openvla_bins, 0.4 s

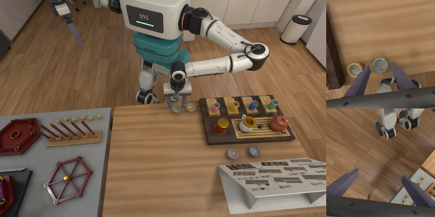R -459 -383 852, 4 55 83, 52 70 -49, 128. L 72 -14 880, 4 55 83, -100 5 1, 62. Base. Camera 783, -3 -55 -83

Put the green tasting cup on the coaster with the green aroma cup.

128 128 128 128 128 128 255 129 139 144 127 127 129 43 128 128 128
